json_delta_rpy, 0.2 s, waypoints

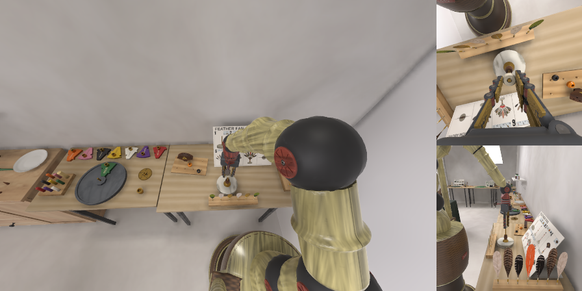R 446 217 176, 0 0 -100, 0 100 0, 31. Base. Camera 51 208 938, 61 11 -79, 17 -98 0

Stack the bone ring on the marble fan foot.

{"arm": {"position": {"x": 0.0, "y": 0.0, "z": -50.0}, "rotation": {"roll": -0.4, "pitch": 0.2, "yaw": 0.0}, "grip": 0.17}, "base": {"forward": -0.4, "left": 0.7, "turn_left": 0.0}}
